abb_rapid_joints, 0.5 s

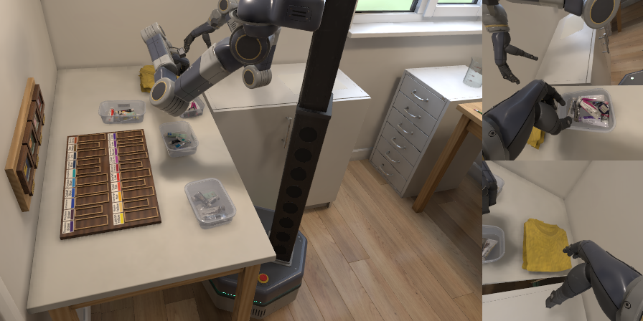R joints 13 10 24 119 18 -98 -31, 402 -341 152, 0 0 -100, 100 0 0, 96, tips 15 -12 123, 21 106 124, 4 106 125, -13 107 122, -28 104 102. L joints 1 49 -58 74 71 -81 -56, 402 -112 118, 0 2 -100, 37 93 1, 14, tips 15 -26 124, 16 -67 125, 6 -43 74, -10 -40 66, -22 -39 59. Torso joints 666. Base. Camera -73 1126 804, 13 -77 -63, -97 -23 9
T_ROB_R: MoveAbsJ [13.2,10.5,23.9,119.0,17.9,-97.9,-30.6], vmax, fine, tool0;
T_ROB_R: g_MoveTo 96.0;
T_ROB_R: Set_thumb [15.0,-12.0,123.1];
T_ROB_R: Set_index [21.1,105.6,124.2];
T_ROB_R: Set_middle [4.0,106.3,125.3];
T_ROB_R: Set_ring [-12.5,106.7,121.6];
T_ROB_R: Set_little [-28.1,104.4,102.2];
T_ROB_L: MoveAbsJ [1.3,49.5,-58.4,73.7,71.4,-81.1,-55.5], vmax, fine, tool0;
T_ROB_L: g_MoveTo 14.5;
T_ROB_L: Set_thumb [15.1,-25.7,124.4];
T_ROB_L: Set_index [15.6,-67.0,125.0];
T_ROB_L: Set_middle [6.1,-43.3,74.0];
T_ROB_L: Set_ring [-10.0,-40.1,66.0];
T_ROB_L: Set_little [-21.5,-39.2,59.3];
Set_torso [665.6];
Set_base [0.0,0.0,0.0];

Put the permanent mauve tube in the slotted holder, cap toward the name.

T_ROB_R: MoveAbsJ [13.1,10.5,23.8,119.1,17.6,-97.8,-30.4], vmax, fine, tool0;
T_ROB_L: MoveAbsJ [-8.7,54.6,-57.4,58.9,77.0,-79.0,-67.1], vmax, fine, tool0;
T_ROB_L: Set_thumb [15.7,-25.5,124.4];
T_ROB_L: Set_index [15.3,-67.4,125.0];
T_ROB_L: Set_middle [6.0,-43.3,74.0];
T_ROB_L: Set_ring [-10.1,-40.1,66.0];
T_ROB_L: Set_little [-21.3,-39.2,59.4];
Set_base [-0.2,0.1,0.0];
